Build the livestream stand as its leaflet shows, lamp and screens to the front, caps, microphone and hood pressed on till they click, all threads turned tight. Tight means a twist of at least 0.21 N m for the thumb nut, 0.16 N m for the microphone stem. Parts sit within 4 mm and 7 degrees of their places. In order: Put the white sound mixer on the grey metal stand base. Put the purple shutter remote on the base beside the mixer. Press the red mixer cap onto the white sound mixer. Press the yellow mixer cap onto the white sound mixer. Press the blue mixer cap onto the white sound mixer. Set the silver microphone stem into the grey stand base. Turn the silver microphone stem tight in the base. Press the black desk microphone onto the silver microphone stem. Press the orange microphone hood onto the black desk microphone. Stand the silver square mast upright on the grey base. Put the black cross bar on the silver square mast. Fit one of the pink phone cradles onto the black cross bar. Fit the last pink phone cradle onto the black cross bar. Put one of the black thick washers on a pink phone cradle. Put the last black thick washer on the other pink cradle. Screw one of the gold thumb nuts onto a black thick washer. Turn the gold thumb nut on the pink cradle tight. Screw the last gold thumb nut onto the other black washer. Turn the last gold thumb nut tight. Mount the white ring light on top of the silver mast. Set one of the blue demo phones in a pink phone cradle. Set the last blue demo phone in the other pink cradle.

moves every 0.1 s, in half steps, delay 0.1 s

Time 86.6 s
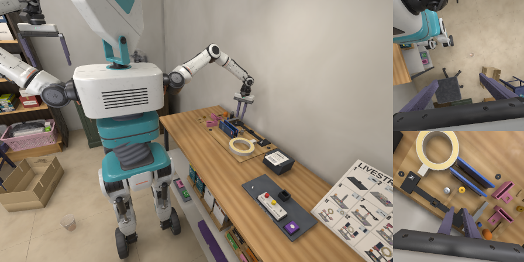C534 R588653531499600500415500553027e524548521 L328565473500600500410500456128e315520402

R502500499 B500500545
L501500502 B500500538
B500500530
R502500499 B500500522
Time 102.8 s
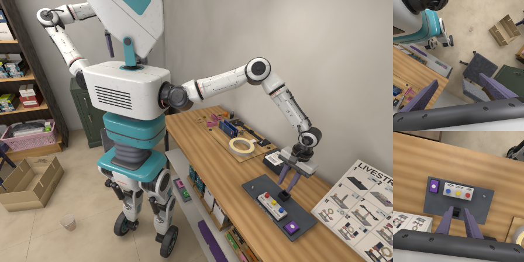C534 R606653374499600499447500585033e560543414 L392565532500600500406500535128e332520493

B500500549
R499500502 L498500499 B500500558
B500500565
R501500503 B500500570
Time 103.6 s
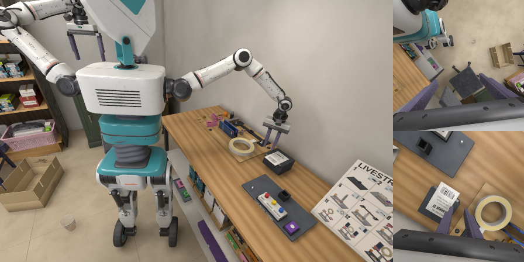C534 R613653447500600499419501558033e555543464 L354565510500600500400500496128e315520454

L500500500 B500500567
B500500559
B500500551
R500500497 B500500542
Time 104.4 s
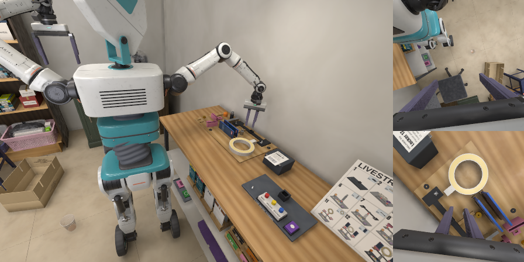C534 R600653497500600499406501533033e538543501 L334565486500600500405500468128e312520418

hold
hold
hold
R500500503500494500500
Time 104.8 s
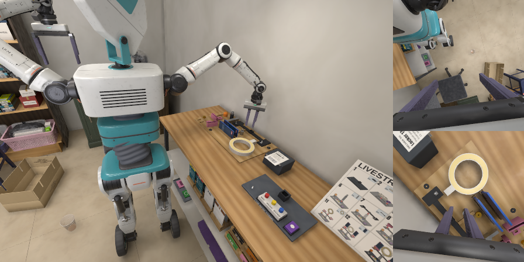C534 R600653497500600499406500533033e538543501 L335565486500600500405500468128e313520418

R498500507500486500503
R496500511500478500500
R492500513500472500500e494496505
R491498514500468500500e493496508
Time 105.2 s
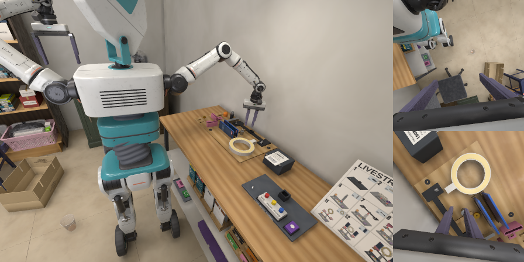C534 R600653499500600499402501520033e538542501 L334565486500600500405500468128e313520418

R491498514501466502504e493498508
R492500516501466502500
R492500516500466500500
R492498516500466500500e492496506
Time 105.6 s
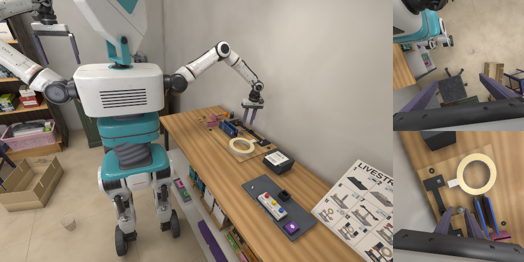C534 R598653502500600500400500494037e537541502 L335565486500600500405500468128e313520418

R492500516500468500500e493502510
R492504516500468500500e496502508
R492508516501466502503e498504507
R493514515503468500500e499506506
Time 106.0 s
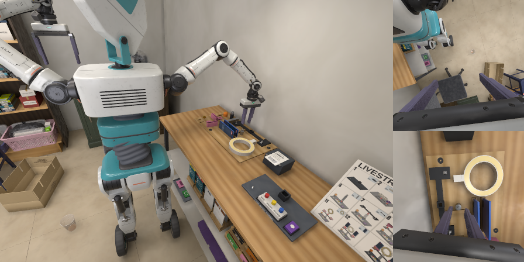C534 R596653506500600499405500469037e535541504 L334565486500600500405500468128e313520418

R494522512502472499500e500510507
R495528506500482500500e503518510
R497530502e506522508
R501520502
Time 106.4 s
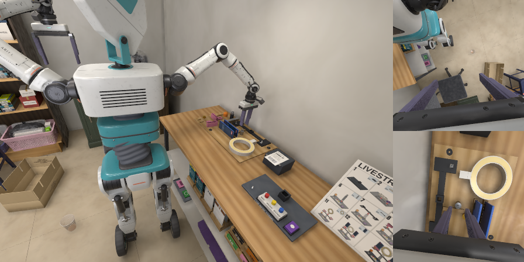C534 R594658508500600500412500453040e535544505 L334565486500600500405500468128e313520418

hold
hold
hold
hold
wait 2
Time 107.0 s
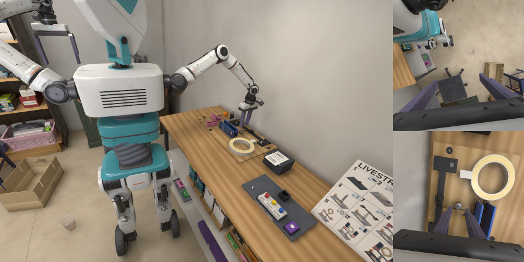C534 R595660508500600500412500453040e536546506 L335565486500600500405500468128e313520418

R500514500
R502528499500498500500
R502538499
R500542500
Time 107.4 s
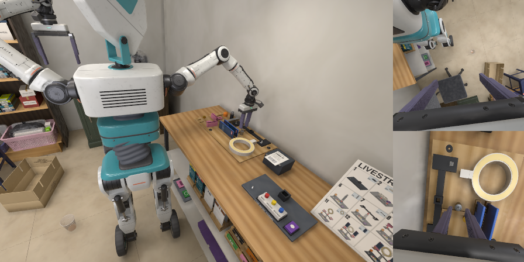C534 R595664508500600500412500452040e537547505 L334565486500600500405500468128e313520418

R500544500
R500542500
R500534500
R500524500
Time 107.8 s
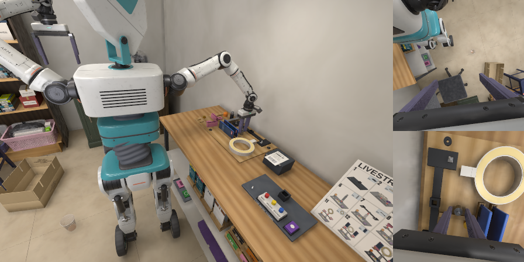C534 R595673508500600500412500452040e541553504 L335565486500600500405500468128e313520418

R500512500
hold
hold
R500500500500500500476
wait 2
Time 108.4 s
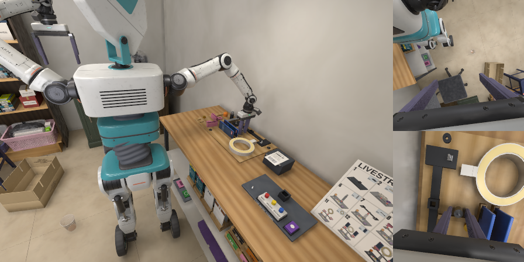C534 R595676508500600500412500452040e542555504 L334565486500600500405500468128e313520418

hold
hold
hold
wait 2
R500484500
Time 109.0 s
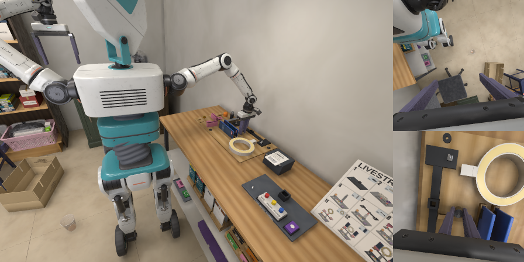C534 R595676508500600500412500452025e542555504 L334565486500600500405500468128e313520418

R500464500
R497440500
R494424499
R486414495500502500500
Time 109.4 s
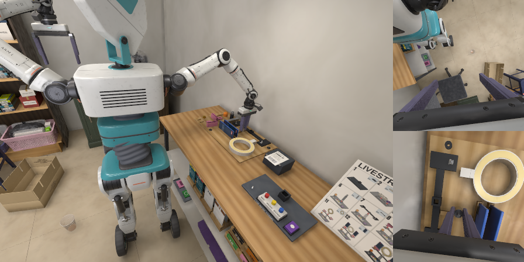C534 R595666508500600500412500452025e539550505 L335565486500600500405500468128e313520418

R476414491
R463430483498504501500
R453450480498506501500
R458474484
